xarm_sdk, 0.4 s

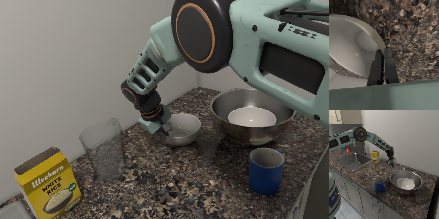R 694 325 44, 21 -22 -95, -61 73 -31, 3. Camera 33 294 520, 88 3 -48, -3 -99 -12
arm.set_servo_cartesian([694.2, 325.2, 44.4, -162.2, 1.4, -139.9])
arm.set_gripper_position(35)

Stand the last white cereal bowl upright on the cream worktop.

arm.set_servo_cartesian([695.4, 325.3, 43.8, -162.0, 1.3, -139.9])
arm.set_gripper_position(194)
